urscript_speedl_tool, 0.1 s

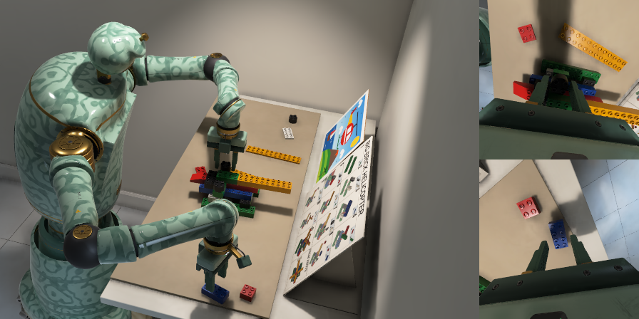R 15 1016 851, 1 100 0, -52 0 -85, 43. L 27 980 1267, 0 100 1, 98 0 -18, 40. Base. Camera 1084, 4 60 80, 100 -7 0

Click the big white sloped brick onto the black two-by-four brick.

speedl(in_tool([0.000, 0.000, 0.000, 0.00, 0.00, 0.00]), a=5) # right
rq_move(155) # right
speedl(in_tool([0.008, -0.003, -0.083, 0.00, 0.00, -0.04]), a=5) # left
rq_move(162) # left
set_base([0.000, 0.000, 0.00])
